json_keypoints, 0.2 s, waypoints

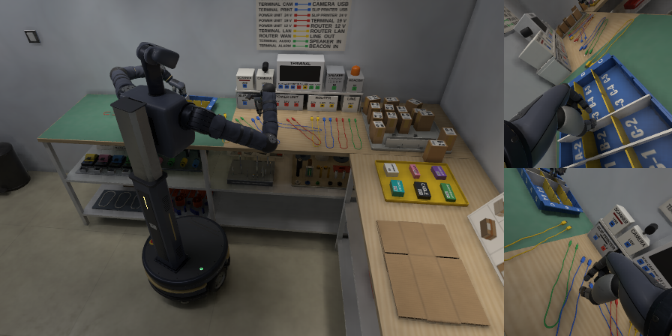R 568 -210 155, 5 3 -100, 62 79 6, 4, tips 16 33 125, 16 60 126, 6 44 74, -10 40 66, -21 39 60. L 570 399 97, 2 -4 -100, -40 92 -5, 3, tips 15 -33 125, 16 -60 125, 7 -43 74, -10 -41 65, -21 -39 59. Base. Camera -867 -1091 1091, 65 43 -62, 53 -85 -3
{"right": {"points": [561.9, -214.0, 275.2, 560.4, -219.5, 154.8, 575.0, -200.8, 156.1], "thumb": [15.6, 33.1, 124.7], "index": [15.8, 60.1, 125.7], "middle": [6.4, 43.7, 73.8], "ring": [-9.6, 40.0, 66.0], "little": [-21.4, 38.8, 59.6]}, "left": {"points": [567.6, 404.1, 216.7, 565.6, 409.6, 96.2, 574.9, 388.2, 97.4], "thumb": [15.2, -33.4, 124.6], "index": [15.5, -60.1, 125.5], "middle": [6.7, -43.4, 73.8], "ring": [-9.8, -40.7, 65.4], "little": [-21.0, -38.6, 59.4]}, "base": [0.0, 0.0, 0.000]}

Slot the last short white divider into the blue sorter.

{"right": {"points": [561.6, -214.1, 274.9, 560.2, -219.5, 154.4, 574.7, -201.0, 155.7], "thumb": [15.5, 32.9, 124.7], "index": [15.8, 60.5, 125.7], "middle": [6.4, 43.7, 73.9], "ring": [-9.7, 40.1, 65.8], "little": [-21.2, 38.8, 59.6]}, "left": {"points": [544.4, 383.8, 241.5, 542.0, 389.4, 121.0, 551.5, 367.6, 122.2], "thumb": [15.3, -33.1, 124.7], "index": [15.2, -59.5, 125.4], "middle": [6.6, -43.4, 74.1], "ring": [-9.8, -40.7, 65.7], "little": [-20.8, -38.7, 59.6]}}
